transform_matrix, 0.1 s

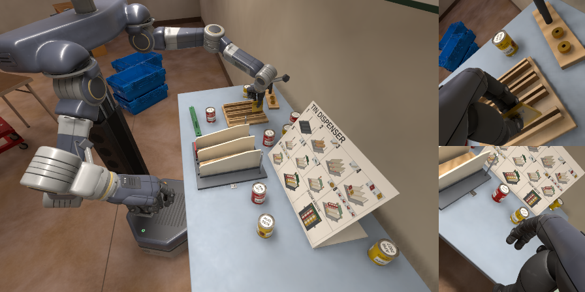R 336 -440 245, -1 0 -100, 86 51 -1, 59, tips 15 10 124, 24 83 125, 7 83 125, -10 40 66, -21 39 59. L 582 256 110, 0 0 -100, 33 -94 0, 2, tips 15 -37 124, 23 -54 125, 6 -53 126, -10 -42 56, -22 -41 51. Base. Camera 579 -688 720, -16 70 -69, 98 17 -5
right matrix: -0.505 0.863 -0.007 0.336 0.863 0.505 -0.001 -0.440 0.003 -0.006 -1.000 0.245; gripper: 0.059; thumb: 0.015 0.010 0.124; index: 0.024 0.083 0.125; middle: 0.007 0.083 0.125; ring: -0.010 0.040 0.066; little: -0.021 0.039 0.059
left matrix: 0.944 0.330 0.002 0.582 0.330 -0.944 0.001 0.256 0.002 -0.001 -1.000 0.110; gripper: 0.002; thumb: 0.015 -0.037 0.124; index: 0.023 -0.054 0.125; middle: 0.006 -0.053 0.126; ring: -0.010 -0.042 0.056; little: -0.022 -0.041 0.051
base: 0.000 0.000 0.000

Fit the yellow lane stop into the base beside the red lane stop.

right matrix: -0.505 0.863 -0.007 0.336 0.863 0.505 -0.001 -0.440 0.002 -0.006 -1.000 0.245; index: 0.024 0.084 0.125; middle: 0.006 0.084 0.125; little: -0.021 0.038 0.059
left matrix: 0.944 0.330 0.001 0.582 0.330 -0.944 0.001 0.256 0.002 -0.001 -1.000 0.110; gripper: 0.000; thumb: 0.016 -0.049 0.120; index: 0.022 -0.048 0.123; middle: 0.006 -0.048 0.123; ring: -0.011 -0.043 0.055; little: -0.022 -0.042 0.051
base: -0.001 0.001 0.005
